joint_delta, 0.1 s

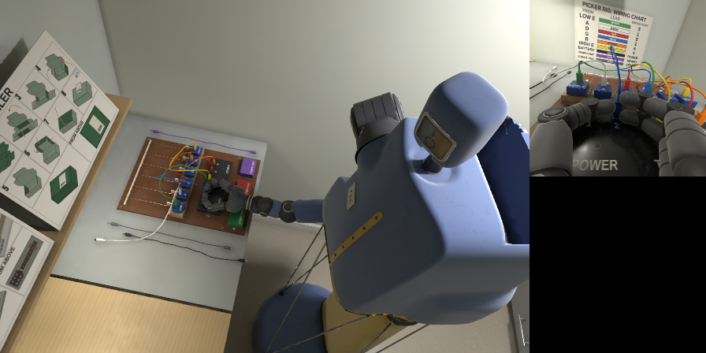R joints -32 0 8 109 11 5 90, 535 -414 62, 94 -32 -12, -31 -95 12, 5, tips 0 -15 159, 15 11 160, -15 13 160. Torso joints 934. Base. Camera 511 478 1557, -13 -54 -83, -99 5 12

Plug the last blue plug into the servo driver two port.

R499505503496491504514495t500510494i500492495m500491496 B500500500
